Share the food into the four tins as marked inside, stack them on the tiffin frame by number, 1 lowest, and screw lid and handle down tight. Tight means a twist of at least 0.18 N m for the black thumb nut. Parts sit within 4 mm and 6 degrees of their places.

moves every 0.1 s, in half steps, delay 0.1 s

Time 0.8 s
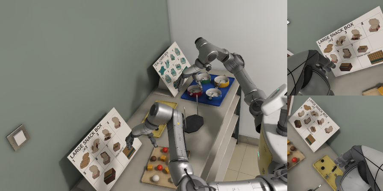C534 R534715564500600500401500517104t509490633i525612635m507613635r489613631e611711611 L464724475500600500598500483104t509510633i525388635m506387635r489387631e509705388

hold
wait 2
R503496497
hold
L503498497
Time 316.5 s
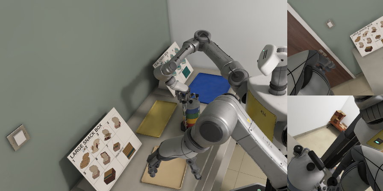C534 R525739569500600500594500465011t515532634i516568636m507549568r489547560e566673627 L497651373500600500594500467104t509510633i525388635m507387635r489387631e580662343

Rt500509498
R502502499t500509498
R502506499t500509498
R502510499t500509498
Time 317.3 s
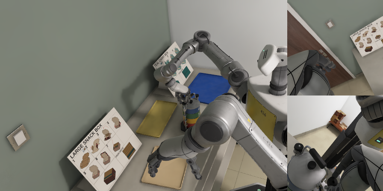C534 R525742569500600500593500464011t516532634i516568636m507549568r489547560e565674627 L498651373500600500594500467104t509510633i525388635m507387635r489387631e580662343

R502510499t500509498
R502510499t500509498
R502510499t500509498
R502510499t500509498
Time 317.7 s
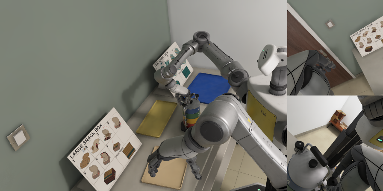C534 R525745569500600500593500464011t515532634i516568636m507549568r489547560e564675627 L498651372500600500594500467104t509510633i525388635m506387635r489387631e580662343

R503510501t500509498
R504510500t500509498
R504510498t500509498
R502510499t500509498
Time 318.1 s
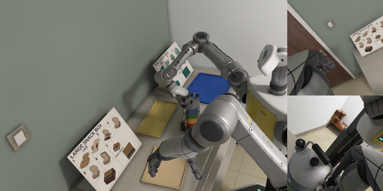C534 R525747569500600500593500464011t515532634i516568636m507549568r489547560e564676627 L498651373500600500594500467104t509510633i525388635m507387635r489387631e580662343

R502508499t500509498
R502504499t500509498
Rt500509498
Rt500509498
Rt500509498
R503500501498506501500t500514496i502488496r500500501
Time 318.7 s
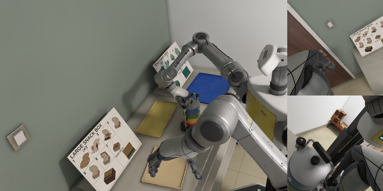C534 R525749569500600500593500464011t515531634i516568636m507549568r489547560e564676627 L498651372500600500594500467104t509510633i525388635m506387635r489387631e580662343

R502502499498520501500t501518494i503483494
R502502499500542500500t501519494
R504500498500572500500t501519494
R504500498500594500500t501518495
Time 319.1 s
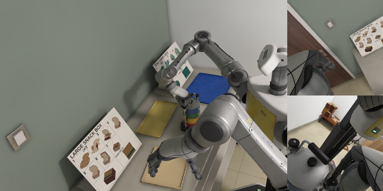C534 R525749569500600500584500446010t515532634i517567635m507549568r489547561e567675627 L498651372500600500594500467104t509510633i525388635m507387635r489387631e580662343

R502500499500602500500t501518495
R502500499498604501500t501518495
R502500499499606503500t501518495r500500499e589452495
R502500499499590503500t501518495
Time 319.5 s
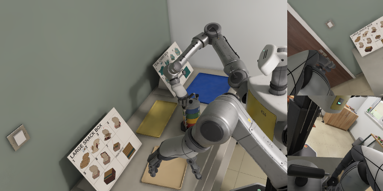C534 R525749569500600501517501402010t515532634i517567635m507549568r489547561e587663628 L498651373500600500594500467104t509510633i525388635m506387635r489387631e580662343

R502500499498550501500t501518495
R503500501t501518495
Rt501518495
Rt501519495
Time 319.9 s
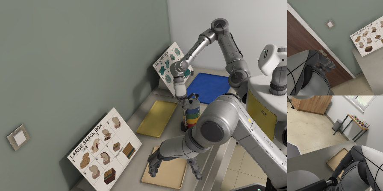C534 R524749569500600500495500400010t515532634i517567635m507549568r489547560e593660627 L497651372500600500594500467104t509510633i525388635m507387635r489387631e580662343

R502498499500496500500t500512497i501490497
R503498501500482500500t500502500i500498500
R503498501500458500500t500499500i500501500
R502498499500428500500
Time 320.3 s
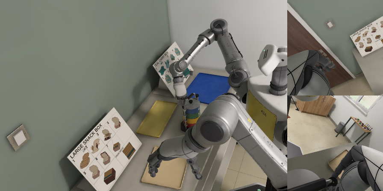C534 R525748569500600500510500400012t515531634i516569636m507549568r489547560e589662628 L498651372500600500594500467104t509510633i525388635m507387635r489387631e580662343

R502500499500408500500t500499499
R502500499500400500500t500499500i500500499
R503498503500414500500t499496500i500504500
R508496514502450499500t499495500i500506500m500500503r500498505
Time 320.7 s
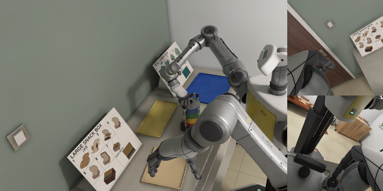C534 R525749569500600499568500427015t515528634i517570635m507549568r489547560e574670628 L497651373500600500594500467104t509510633i525388635m506387635r489387631e580662343

R509496522t500498500i500506500m500498507
R500498526i500502500m500498508r500499506
R491500519m500499508r500499506
R488500498r500499506
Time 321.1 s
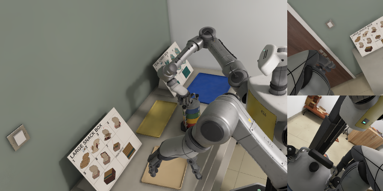C534 R525748574500600500573500432019t515526634i517576635m507547576r489544567e574671628 L498651373500600500594501467104t509510633i525388635m506387635r489387631e580662343

R489500483
R486498478i499498500m499500502
R483498479i499496500r500500501
R479500485i499494499m500500501
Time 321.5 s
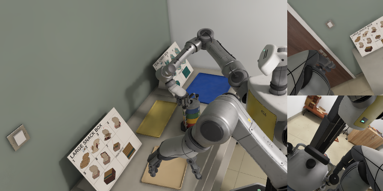C534 R522748571501600500574500432021t515526634i517579636m507547580r489544571e571672628 L498651373500600500594500467104t509510633i525388635m507387635r489387631e580662343

R489500483i499493499
R521498467i500493499
R541498463
R535496485i500501500
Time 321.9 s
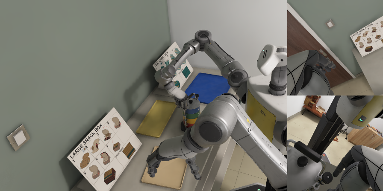C534 R523749565500600500573500432017t515526634i516573635m507547580r489544571e568674628 L497651373500600500594500467104t509510633i525388635m507387635r489387631e580662343

R522498510i500502500
R517500521
R522500521t501506499
R528498514t501508499
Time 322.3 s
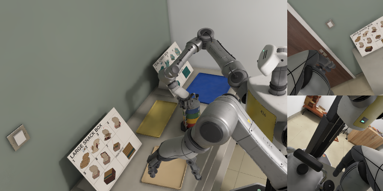C534 R527749567500600500573500432024t514520635i516574635m507547580r489544571e573671628 L497651372500600500594500467104t509510633i525388635m507387635r489387631e580662343

R519498518t502510499
R488498533t502512498
R465498536t502511498
R468500511t500503500
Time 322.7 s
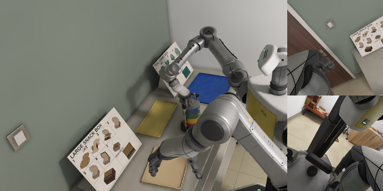C534 R525748573500600500573500432014t515530633i516574635m507547580r489544571e574670628 L498651372500600500594501467104t509510633i525388635m507387635r489387631e580662343

R482500488t499497501
R487498479
R483498481
R479500485t500498500i500494499
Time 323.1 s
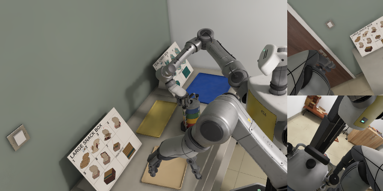C534 R523749571501600500573500432019t515528634i516579636m507547580r489544571e571672628 L498651373500600500594500467104t509510633i525388635m506387635r489387631e580662343

R488500481
R518500466i500493499
R542498465i500497500
R538496486i500501500
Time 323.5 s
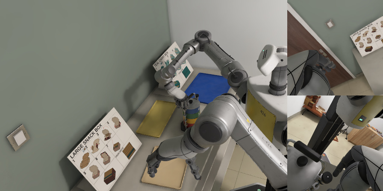C534 R524749564500600501573500432017t515527634i516573635m507547580r489544571e569673628 L497651373500600500594500467104t509510633i525388635m506387635r489387631e580662343

R522496510
R517500521
R522500521t501506499
R526500515t502508499
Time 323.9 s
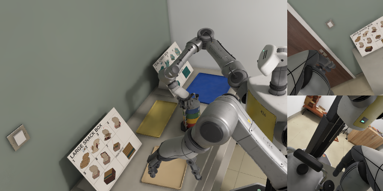C534 R527749567500600500573500432025t513520635i516574635m507547580r489544571e573671628 L497651372500600500594500467104t509510633i525388635m506387635r489387631e580662343

R519498518t502510499
R488498533t502512499
R465498536t502511498
R468500511t501503499
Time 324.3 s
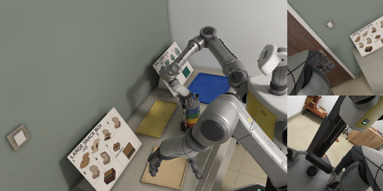C534 R525748573500600500573500432014t515530634i516574635m507547580r489544571e574671628 L498651372500600500594501467104t509510633i525388635m507387635r489387631e580662343

R482502488t500497500
R487500479
R483498481
R479498485i499495500
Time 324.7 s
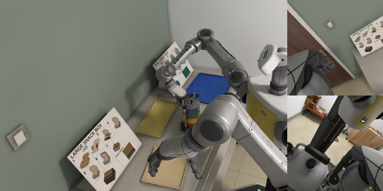C534 R522749570501600500573500432019t515528634i516579636m507547580r489544571e570673628 L498651373500600500594500467104t509510633i525388635m507387635r489387631e580662343

R488498481t500499501i500494500
R518498466i500493499
R541498463i500497499
R536498487i500501500
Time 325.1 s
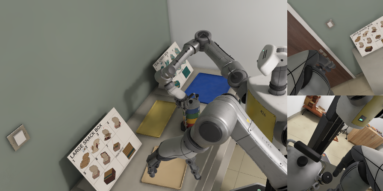C534 R524749564500600501573500432017t515527634i516573635m507547580r489544571e569674628 L497651373500600500594500467104t509510633i525388635m507387635r489387631e580662343

R522498510
R517498521
R522500521t501505499
R529500516t502507499
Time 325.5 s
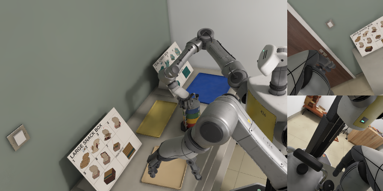C534 R526749567500600500573500432024t514521635i516574636m507547580r489544571e572672628 L497651372500600500594500467104t509510633i525388635m506387635r489387631e580662343

R520498511t502510498
R492498506t502512498
R470500502t502513498
R476500499t502510498
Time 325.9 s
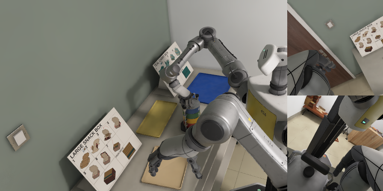C534 R526749569500600500573500432018t515527634i516574636m507547580r489544571e573672628 L498651373500600500594500467104t509510633i525388635m506387635r489387631e580662343

Rt501507499
hold
Rt500502500
R505498502t500501500
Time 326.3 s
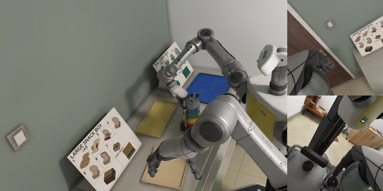C534 R525749569500600500573500432014t515531633i516574636m507547580r489544571e572672628 L498651373500600500594500467104t509510633i525388635m507387635r489387631e580662343

R509498511t500501500
R507496521t500499500
R498496527
R491498519t500496501
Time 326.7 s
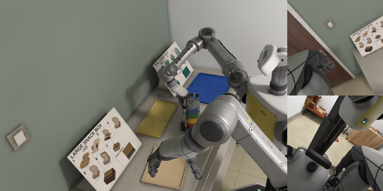C534 R525749573500600500573500432015t515530634i516574636m507547580r489544571e574671628 L498651372500600500594500467104t509510633i525388635m506387635r489387631e580662343

R488500498
R489500483
R486498478
R481498480i499496499
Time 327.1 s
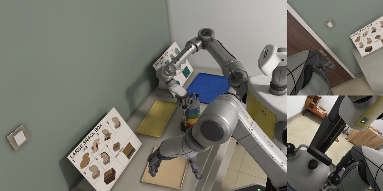C534 R523749571501600500573500432020t515527634i517579636m507547580r489544571e571673628 L498651373500600500594500467104t509510633i525388635m507387635r489387631e580662343

R477498486i499494499
R489500483
R521500467i500492499
R543498462i500496499
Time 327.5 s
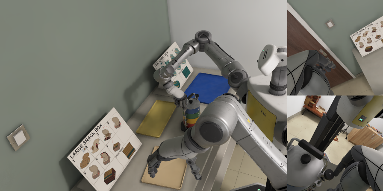C534 R521749566501600500573500432017t515527634i516573635m507547580r489544571e568674628 L497651373500600500594500467104t509510633i525388635m506387635r489387631e580662343

R537496485i500501500
R522498510
R517500521
R522500521t501506499
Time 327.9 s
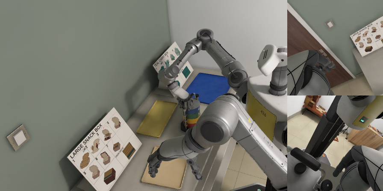C534 R526749566500600500573500432023t514521635i516574635m507547580r489544571e572672628 L497651372500600500594500467104t509510633i525388635m506387635r489387631e580662343

R529498516t501508498
R519498518t502510498
R487498531t502512498
R465498534t502511498
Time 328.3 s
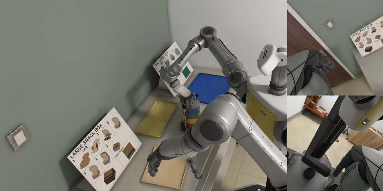C534 R529749570500600500573500432020t514524634i516574635m507547580r489544571e575670629 L498651373500600500594500467104t509510633i525388635m507387635r489387631e580662343

R468500511t500503500
R482500488t499497501
R485498480i500498500
R481498482t499497501
